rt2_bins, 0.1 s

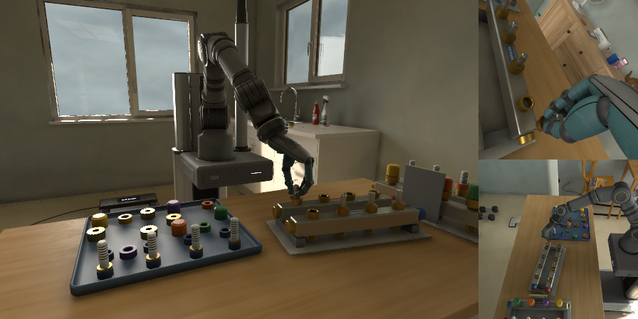R 591 -5 124, 0 0 -100, 90 43 0, 3, tips 12 30 104, 21 44 105, 5 48 106. Base. Camera 1050 -328 307, -90 39 -21, 39 92 0

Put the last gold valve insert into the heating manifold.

0 129 134 125 128 128 129 255 128 128 128 128 128 128 128 128 128 128 128 128
